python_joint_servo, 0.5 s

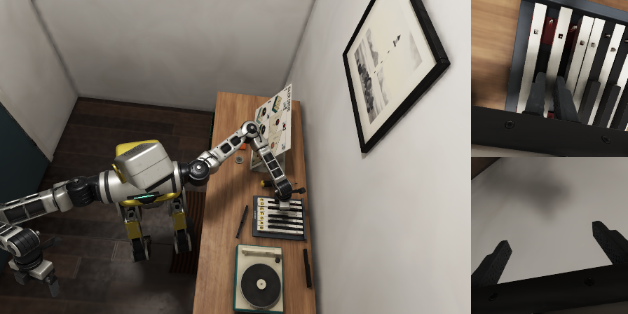R joints 111 77 -70 125 -86 111 -102, 357 -343 315, 40 -15 -91, 53 85 9, 110. L joints 85 126 -101 108 -106 67 60, 168 629 53, 7 25 -97, 96 -29 0, 12. Torso joints 385. Base. Camera 607 116 1404, -48 21 -85, 23 97 11
right.servo_j([1.937, 1.349, -1.215, 2.187, -1.504, 1.944, -1.772])
right.gripper.move(0.110)
left.servo_j([1.488, 2.195, -1.758, 1.892, -1.843, 1.174, 1.052])
left.gripper.move(0.012)
torso.move(0.385)
base.move(0.000, 0.000, 0.000)

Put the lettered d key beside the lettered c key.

right.servo_j([1.937, 1.348, -1.215, 2.187, -1.504, 1.945, -1.771])
left.servo_j([1.486, 2.188, -1.780, 1.887, -1.853, 1.151, 1.060])
left.gripper.move(0.027)
